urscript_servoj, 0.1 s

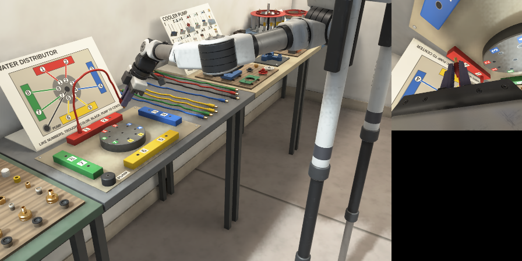R joints -78 86 101 92 -57 -62 -95, 790 358 88, 42 32 -85, -88 40 -28, 13. Torso joints 681. Base. Camera -303 1047 641, 64 -61 -47, -70 -72 -2
servoj([-1.3640, 1.4956, 1.7610, 1.6130, -0.9899, -1.0830, -1.6497])
rq_move(226)
set_torso([0.681])
set_base([0.000, 0.000, 0.0000])

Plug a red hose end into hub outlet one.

servoj([-1.4585, 1.5422, 1.8205, 1.7038, -0.9000, -1.0807, -1.6288])
rq_move(255)
set_torso([0.683])
